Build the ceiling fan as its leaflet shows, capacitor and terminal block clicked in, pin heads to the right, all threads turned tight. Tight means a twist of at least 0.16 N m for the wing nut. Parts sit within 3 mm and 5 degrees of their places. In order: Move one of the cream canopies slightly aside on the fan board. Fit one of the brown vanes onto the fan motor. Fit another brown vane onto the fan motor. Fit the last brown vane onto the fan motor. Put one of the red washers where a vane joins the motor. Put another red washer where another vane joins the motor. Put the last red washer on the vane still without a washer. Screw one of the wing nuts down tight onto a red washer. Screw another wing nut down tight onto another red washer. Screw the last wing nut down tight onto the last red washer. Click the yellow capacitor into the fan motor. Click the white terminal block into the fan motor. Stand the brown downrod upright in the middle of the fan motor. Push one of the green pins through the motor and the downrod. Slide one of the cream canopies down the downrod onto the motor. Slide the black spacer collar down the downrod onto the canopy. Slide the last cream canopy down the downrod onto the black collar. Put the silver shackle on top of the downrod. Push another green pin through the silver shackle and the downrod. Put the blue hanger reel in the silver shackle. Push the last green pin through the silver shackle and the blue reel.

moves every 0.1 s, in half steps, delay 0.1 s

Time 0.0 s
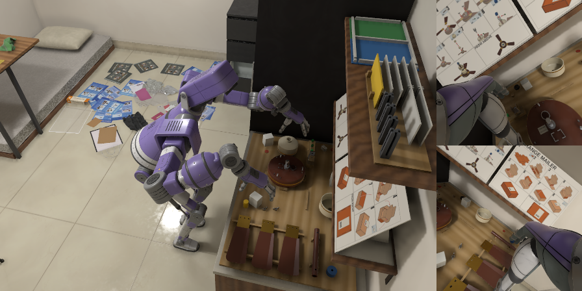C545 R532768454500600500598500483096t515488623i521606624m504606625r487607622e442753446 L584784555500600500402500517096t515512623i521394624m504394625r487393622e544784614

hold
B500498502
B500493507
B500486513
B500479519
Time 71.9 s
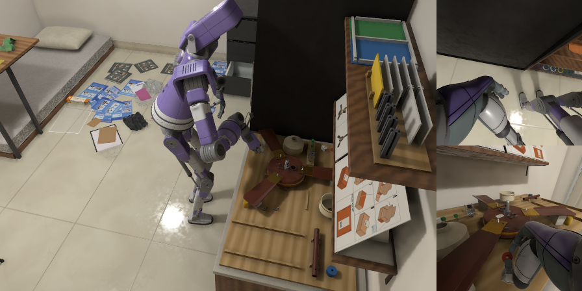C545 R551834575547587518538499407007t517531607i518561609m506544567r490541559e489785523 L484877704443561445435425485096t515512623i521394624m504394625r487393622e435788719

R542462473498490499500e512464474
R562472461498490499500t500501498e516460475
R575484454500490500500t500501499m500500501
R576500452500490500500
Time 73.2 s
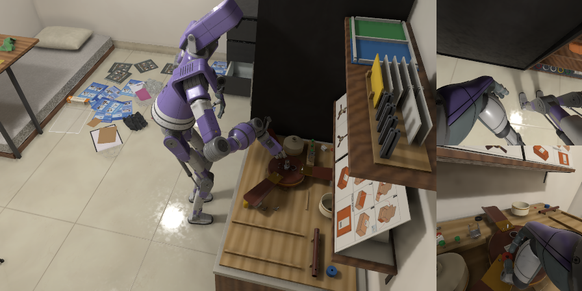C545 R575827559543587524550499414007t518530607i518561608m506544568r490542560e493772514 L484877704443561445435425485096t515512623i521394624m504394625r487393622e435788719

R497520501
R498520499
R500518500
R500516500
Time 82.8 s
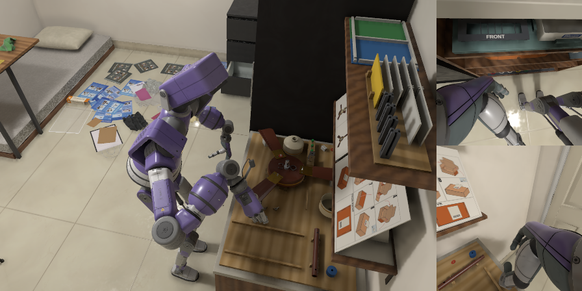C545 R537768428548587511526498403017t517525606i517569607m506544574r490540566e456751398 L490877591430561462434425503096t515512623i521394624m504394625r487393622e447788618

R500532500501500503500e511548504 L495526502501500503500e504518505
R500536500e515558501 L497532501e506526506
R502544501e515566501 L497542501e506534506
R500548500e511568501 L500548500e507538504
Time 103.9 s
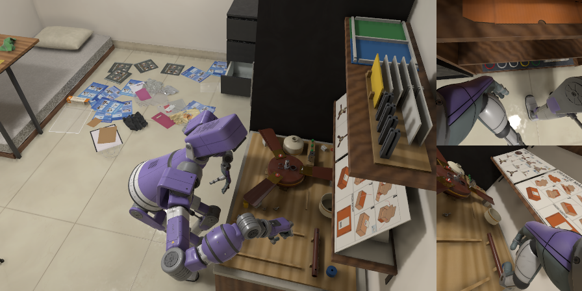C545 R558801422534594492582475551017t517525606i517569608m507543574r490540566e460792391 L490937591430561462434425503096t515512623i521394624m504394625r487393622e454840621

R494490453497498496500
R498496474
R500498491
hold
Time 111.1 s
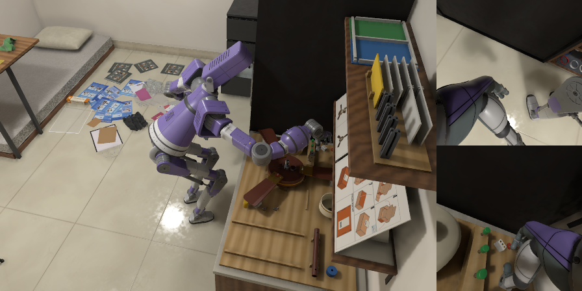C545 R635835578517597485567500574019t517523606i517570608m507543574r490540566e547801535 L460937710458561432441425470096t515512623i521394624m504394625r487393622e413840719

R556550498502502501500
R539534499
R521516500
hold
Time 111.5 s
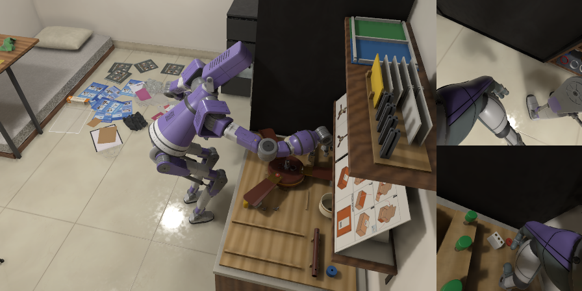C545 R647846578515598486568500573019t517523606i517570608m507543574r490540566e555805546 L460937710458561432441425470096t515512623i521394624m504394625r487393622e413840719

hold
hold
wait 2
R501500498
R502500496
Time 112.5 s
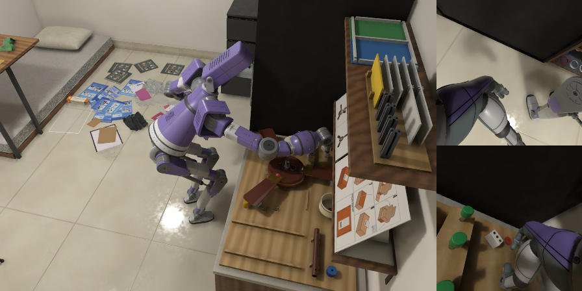C545 R648847578516598486568500573019t517523606i517570608m507543574r490540566e555805547 L460937710458561432441425470096t515512623i521394624m504394625r487393622e413840719

R516506529
R519508533499502502500
R516508529
R513508526500500500500
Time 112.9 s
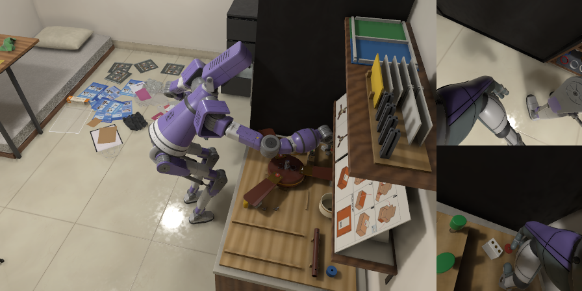C545 R651848583515598486569500573019t517523606i517570608m507543574r490540566e558806552 L460937710458561432441425470096t515512623i521394624m504394625r487393622e413840719

R511508522
R507508513
hold
R500500500
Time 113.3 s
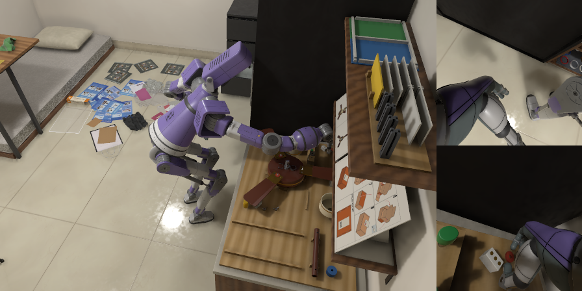C545 R653849587515598486569500573019t517523606i517570607m507543574r490540566e560806556 L460937710458561432441425470096t515512623i521394624m504394625r487393622e413840719

hold
Ri500501500
hold
R500502500i500502500
Ri500501500
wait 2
Rt500505500i500496501
hold
Ri500495501
Ri501495500
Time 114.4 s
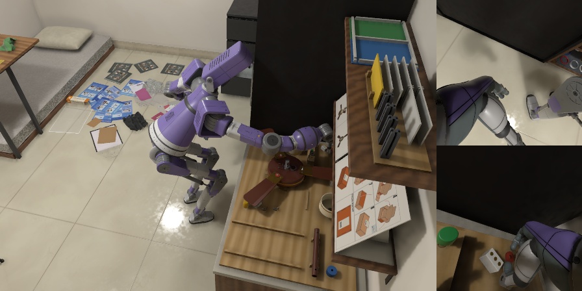C545 R653849587515598486569500573015t517526606i517569608m507543574r490540566e560806556 L460937710458561432441425470096t515512623i521394624m504394625r487393622e413840719

Ri501495500
Rt501502500i501495500
Rt500503500i500495500
Rt500503500i500495500
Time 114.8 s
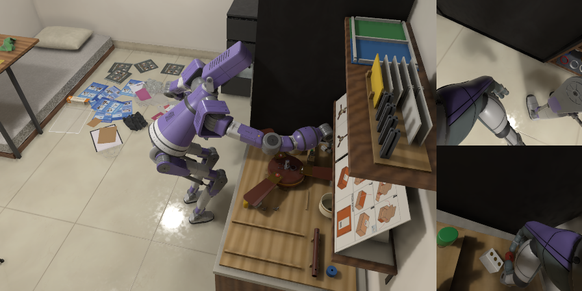C545 R653849587515598486569500573010t517529606i518564608m507543574r490540566e560806556 L460937710458561432441425470096t515512623i521394624m504394625r487393622e413840719

Rt500503500i500495500
Rt500500499i500498499
Rt501502498i501496498m500500498r500500498
Rt501503498m500500497r500500497
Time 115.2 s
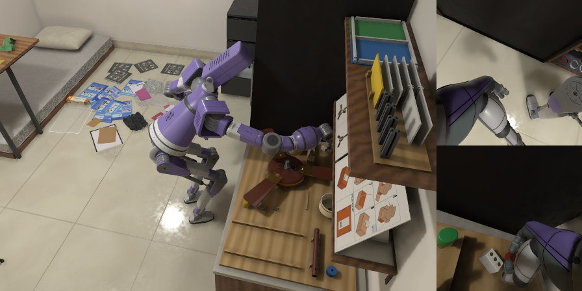C545 R653849587515598486569500573007t517530607i518561608m507543574r490540566e560806556 L460937710458561432441425470096t515512623i521394624m504394625r487393622e413840719

Rt501504498i501495498m500500497
Rm500500497r500500497
Rm500500497r500500497
Rm500500497
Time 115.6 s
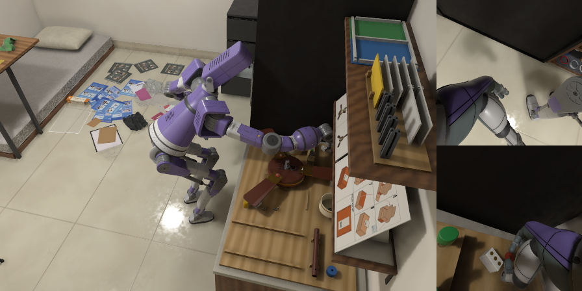C545 R653849587515598486569500573007t518531606i518562608m507543570r490540562e560806556 L460937710458561432441425470096t515512623i521394624m504394625r487393622e413840719

Rm500500497r500501497
R493498492
R479490480m500500497r500501498
R464478469
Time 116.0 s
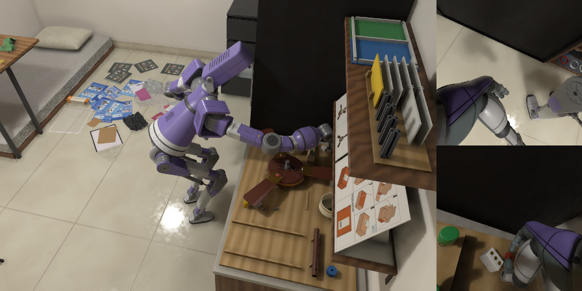C545 R652849587515598486569500573007t518531607i518562608m507544567r490541559e560806555 L460937710458561432441425470096t515512623i521394624m504394625r487393622e413840719

R454464468500502500500t499502499i500496498m500501499r500501499
R449456472500504500500t499501499m500501501r500500501
R449454477500506500500t499502499m500500502
R447452476500506500500
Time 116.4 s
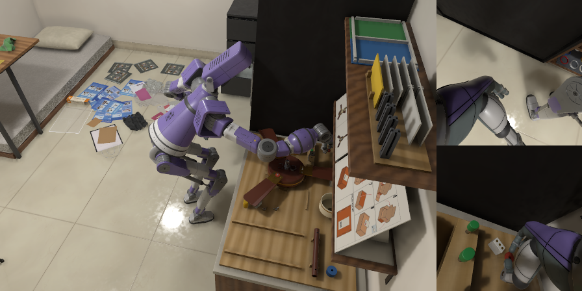C545 R643842580515598485570500572007t518531607i518562608m507544565r490542558e553805543 L460937710458561432441425470096t515512623i521394624m504394625r487393622e413840719

R448452479502504501500t500503498i501495498
R448452479502504501500m500500499r500501499
R447454476501506503500e461472458
R449456477m500501498
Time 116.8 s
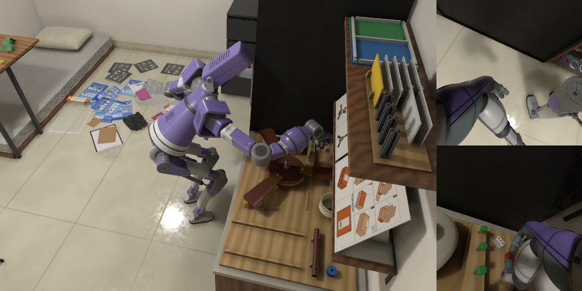C545 R632832575515598485573500569007t518531607i518562608m507544566r490542559e544801532 L460937710458561432441425470096t515512623i521394624m504394625r487393622e413840719

R447456476500504500500r500500499
R442450473500506500500
R428442465499506502500
R417436460501506503500
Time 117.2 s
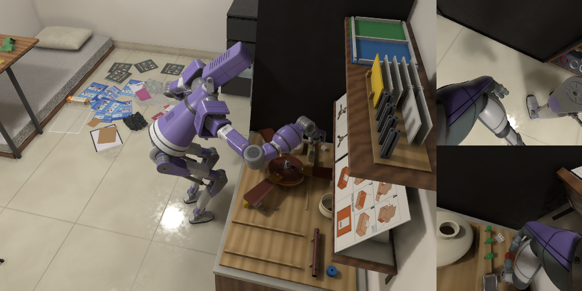C545 R620822569514598484575500566008t518531607i518562608m507545565r490542557e535796524 L460937710458561432441425470096t515512623i521394624m504394625r487393622e413840719

R411436454502508501500t499503498
R409438450500508500500
R410446449499508502500
R419466447501506503500
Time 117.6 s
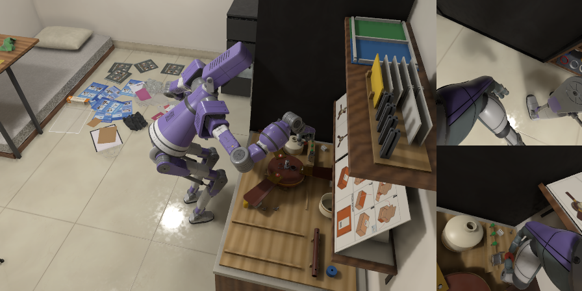C545 R601808559514598483579499562008t518531607i518562608m507545565r490542557e520791515 L460937710458561432441425470096t515512623i521394624m504394625r487393622e413840719

R434488446502506501500
R461516449
R489542458499504502500
R516560463499504502500t500501499i501496499m500499501r500500501
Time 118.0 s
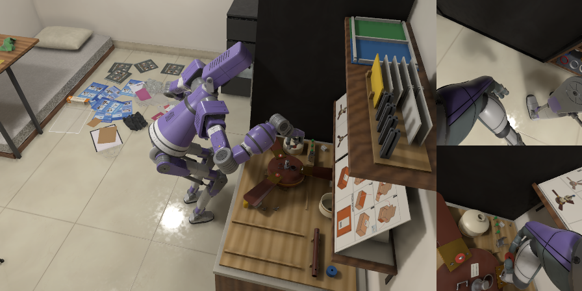C545 R587805548513598483581499558008t517531607i518562608m507545565r490542557e502787510 L460937710458561432441425470096t515512623i521394624m504394625r487393622e413840719

R535570465500504500500m500499502r500499502
R542568468500504500500
R540554476500504500500i500496498m500500502r500499502
R537542482500506500500
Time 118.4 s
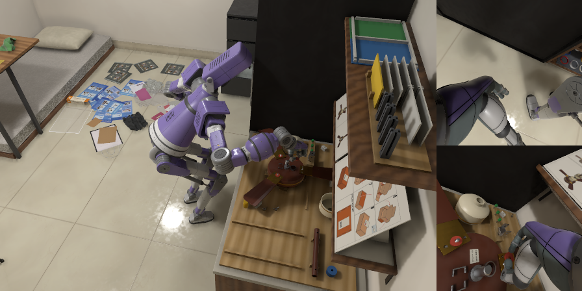C545 R593819540512598483583500556007t518531607i518561609m507544566r490541559e500786510 L460937710458561432441425470096t515512623i521394624m504394625r487393622e413840719

R535534482r500500501
R523522487500504500500
R510510494
hold
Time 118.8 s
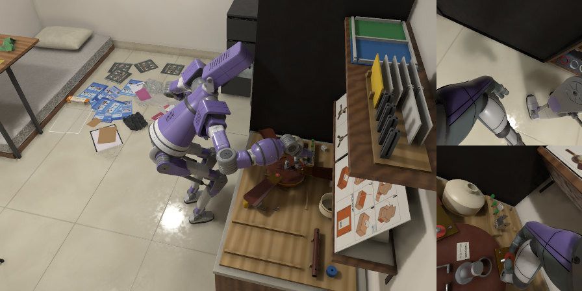C545 R600827537511598483585500553007t518530607i518561609m507544567r490541560e505788511 L460937710458561432441425470096t515512623i521394624m504394625r487393622e413840719

hold
R500504500505500503500
R500508500512500507500
R500510500513500505500
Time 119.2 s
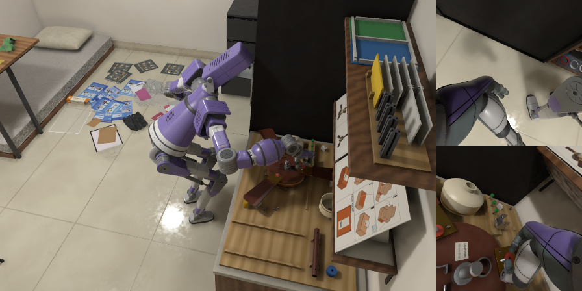C545 R600827537510598484585500552007t518530607i518561609m507544567r490541560e505788511 L460937710458561432441425470096t515512623i521394624m504394625r487393622e413840719

R500510500508500502500
R500512500
R500514500
R500516500
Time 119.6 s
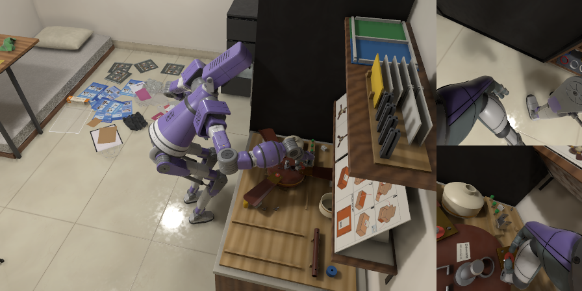C545 R600830537507599490585499553007t518530607i518561609m507544567r490541560e506788511 L460937710458561432441425470096t515512623i521394624m504394625r487393622e413840719

R500516500
hold
hold
R500500500
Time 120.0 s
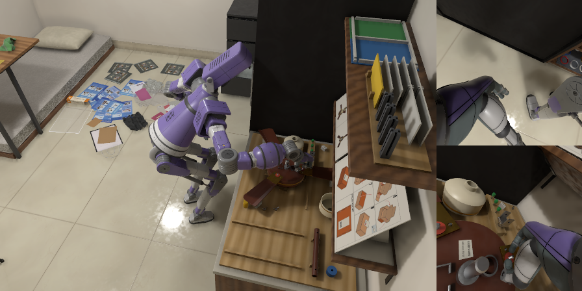C545 R600832537507599490585499553007t518530607i518561609m507544567r490541560e505788511 L460937710458561432441425470096t515512623i521394624m504394625r487393622e413840719

hold
Ri501497498
Rt500501500i500499500
Rt500499500i500501500
Rt500498500i500502500
Rt500497500i500503500
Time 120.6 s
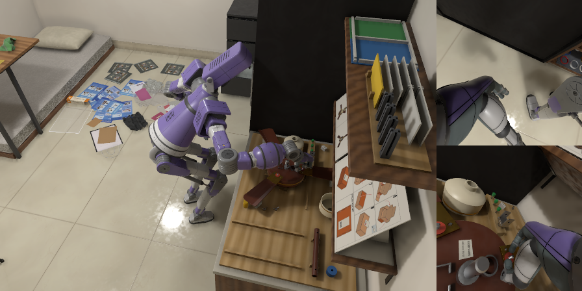C545 R600832537507599490585499553008t518530607i518561609m507544567r490541560e505788511 L460937710458561432441425470096t515512623i521394624m504394625r487393622e413840719

Rt499494500i499507500m500500503r500499502
Rt499496499i499506499m500500505r500499504
Rm500500505r500499504
Rr500500503
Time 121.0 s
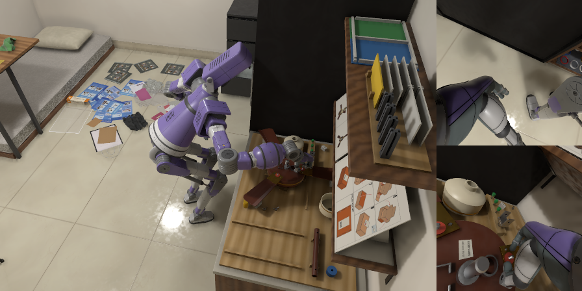C545 R600832537507599490585499553016t517525607i517568608m507544570r490540562e505788511 L460937710458561432441425470096t515512623i521394624m504394625r487393622e413840719

Rm500500502r500500502
hold
hold
R500484500
R499466502
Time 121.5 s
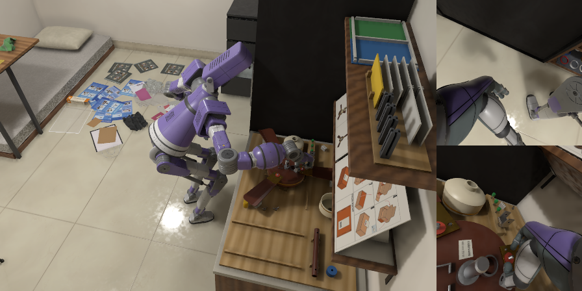C545 R600832537507599490585499553017t517525606i517569608m507544574r490540566e505788511 L460937710458561432441425470096t515512623i521394624m504394625r487393622e413840719

R499456502
R499454502
R500454500
R500456500
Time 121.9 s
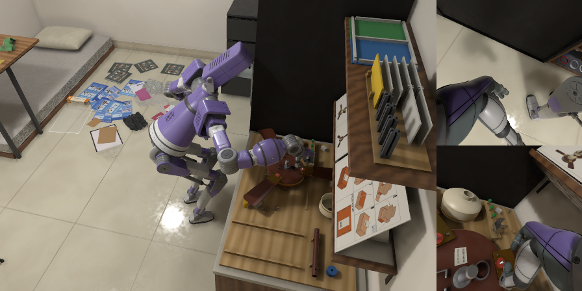C545 R600823537507599490585499553017t517525606i517569608m507544574r490540566e506788511 L460937710458561432441425470096t515512623i521394624m504394625r487393622e413840719

R500460500
R500468500
R500480500
hold
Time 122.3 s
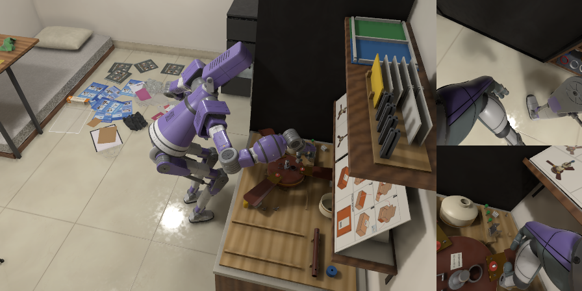C545 R600815537507599490585499553017t517525606i517569608m507544574r490540566e508788512 L460937710458561432441425470096t515512623i521394624m504394625r487393622e413840719

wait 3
B500499499
B499495490
B498487474
B496479457
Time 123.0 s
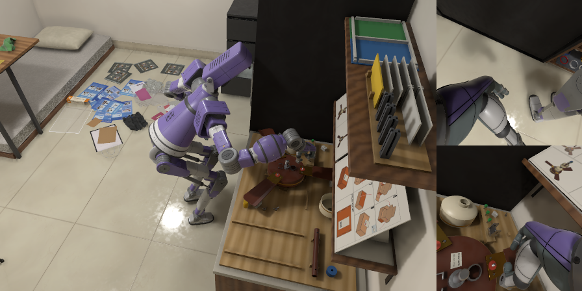C545 R599814536507599490586499552017t517525606i517569608m507544574r490540566e508788510 L461937710457560433441425470096t515512623i521394624m504394625r487393622e414840719

B495474445
B495472441
B495473443
B496477453
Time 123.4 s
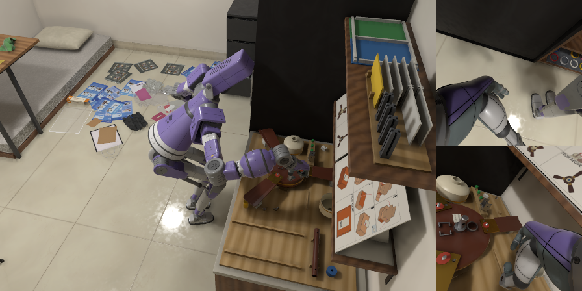C545 R585814504506599489592499538017t517525606i517569608m507544574r490540566e490788493 L474937697448561440437425479096t515512623i521394624m504394625r487393622e429840713

B497485469
B499494487
hold
hold
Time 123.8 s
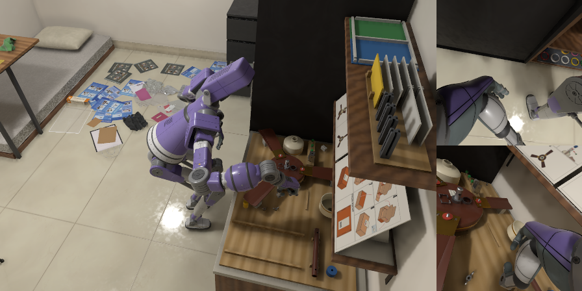C545 R572815484505599489596499529017t517525606i517569608m507544574r490540566e477788483 L481937687442561446435425486096t515512623i521394624m504394625r487393622e438840708

hold
hold
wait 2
Rt501498505i499504506
Rt501489514i498515515
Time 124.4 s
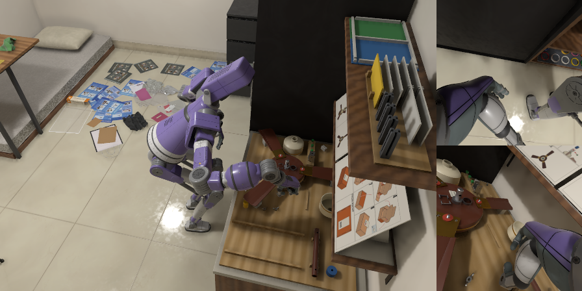C545 R573814485505599489596499529017t517525606i517569608m507544574r490540566e478788483 L481937688442561445435425486096t515512623i521394624m504394625r487393622e438840708

Rt500475517i498528516
Rt498468511i499530508
Rt499476504i501519501
Rt499488500i501508499
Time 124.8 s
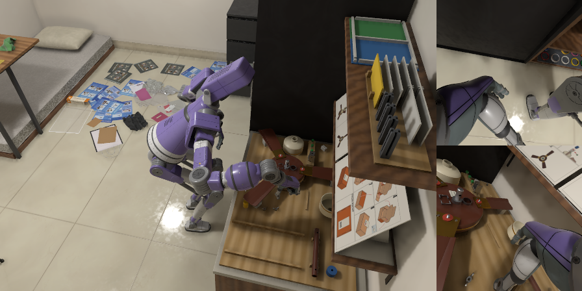C545 R573815485505599489596499529062t516496624i514601624m507544574r490540566e478788483 L481937688442561445435425486096t515512623i521394624m504394625r487393622e438840708

Rt499495499
hold
R501500503t499503501i500497501
R508496523506496501500t500509501i500492502
R516492543511492504500t500512501i500489501
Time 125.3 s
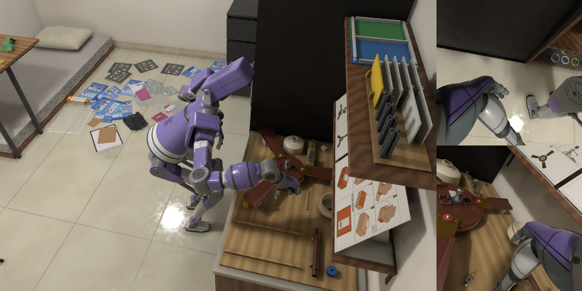C545 R573814485505599489596499529071t515489623i515605624m507544574r490540566e478788483 L481937688442561445435425486096t515512623i521394624m504394625r487393622e438840708

R522488555515492506500t500512500i500487500
R524488561517492507500t500511500i500489500
R524488561519490508500t500512500i500488500
R523488558519490508500t500513500i500487500
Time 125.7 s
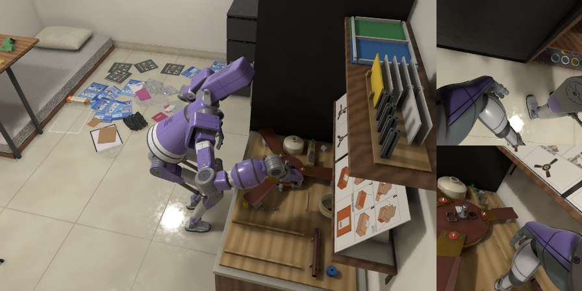C545 R576812496501600499594499534048t515504624i515590625m507544574r490540566e485790483 L481937688442561445435425486096t515512623i521394624m504394625r487393622e438840708

R523488558518490505500t500512500i500488500
R522490560517490507500t500510500i500488500
R521490557515492506500t500509500i500488500
R524490556515492506500t500509500i500490500
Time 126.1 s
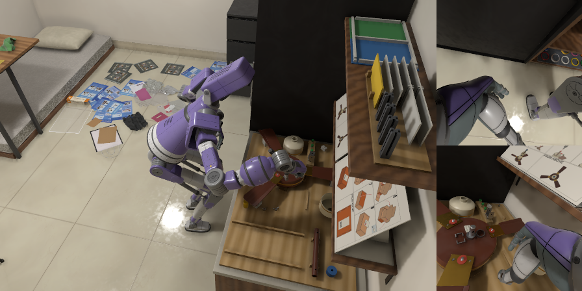C545 R581810509495599512591500541026t515518625i515574625m507544574r490540566e496793485 L481937688442561446435425486096t515512623i521394624m504394625r487393622e438840708

R521490554514492508500t500509500i500495500
R522490555516490509500t500504500i500497500
R522490555516490509500t500500499e548502517
R523490558516492509500t500506498i501491498m500500499r500500499e545500518
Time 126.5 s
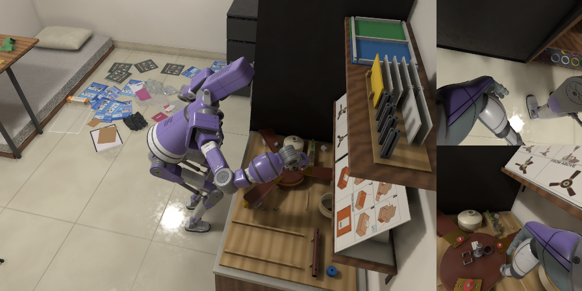C545 R585808522488597522588500547012t515528625i516565626m507544574r490540566e506795488 L481937688442561446435425486096t515512623i521394624m504394625r487393622e438840708

R522490560516492509500t500502500i499500500m500500501r500500501
R522490560516490509500t500505499i500495499m499500500r500501500
R525488563516490509500t499499501i499504501m499500501r500500501
R528490565517492511500
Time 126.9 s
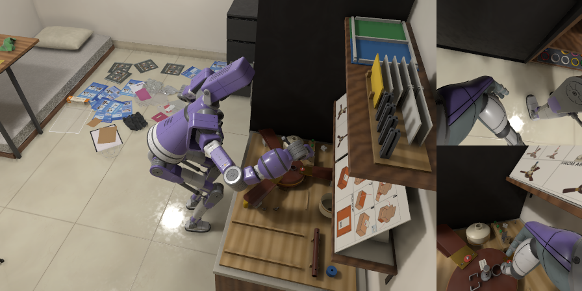C545 R590805535480593532585500553007t515531624i515561625m506544574r490540566e516795492 L481937688442561446435425486096t515512623i521394624m504394625r487393622e438840708

R536496560515500510500t500498501
R545502556512508507500
R553512545509522505500
R561522535505534503500
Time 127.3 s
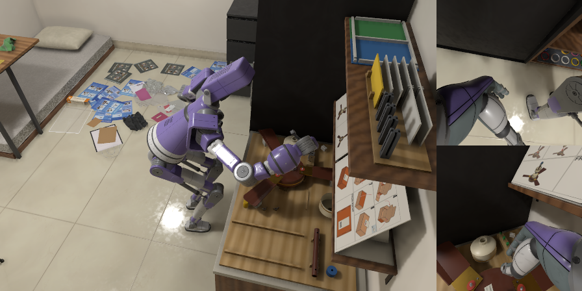C545 R597804549473587542584500554009t515529624i515563625m506544575r490540566e527797499 L481937688442561446435425486096t515512623i521394624m504394625r487393622e438840708

R577532535504548500500e514506512
R587542541504556500500
R596548545507560499500
R597554548507560499500
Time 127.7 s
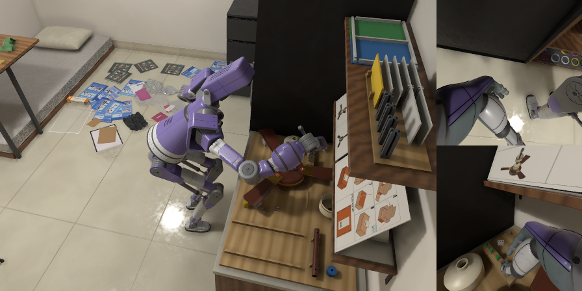C545 R613810558486585552597501525009t515529625i515563625m506544575r490540566e531798503 L481937688442561446435425486096t515512623i521394624m504394625r487393622e438840708

R595554547505560498500
R592556545504560497500
R592560545505558496500
R590560544505556496500e548516574
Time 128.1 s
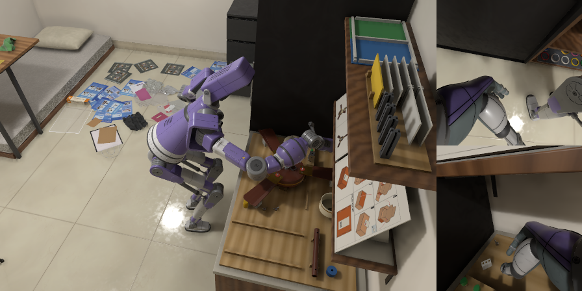C545 R634822568510582556598501481009t515529625i515563625m506544575r490540566e540802513 L481937688442561446435425486096t515512623i521394624m504394625r487393622e438840708

R584560543505554496500e551516587
R577556539503548495500e545516593
R558548532502538496500
R538532518501526498500
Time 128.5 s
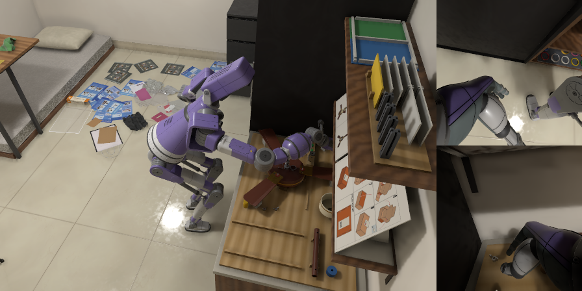C545 R653834578532580551584501446009t515529625i515563625m506544575r490540566e550805531 L481937688442561446435425486096t515512623i521394624m504394625r487393622e438840708

R519516508501514498500
R506506501
hold
hold
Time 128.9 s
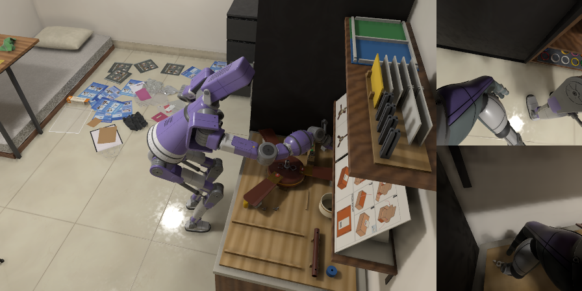C545 R658838581539579548577500436009t515529625i515563625m506544575r490540566e553807540 L481937688442561446435425486096t515512623i521394624m504394625r487393622e438840708

R500500500
hold
hold
R501500503
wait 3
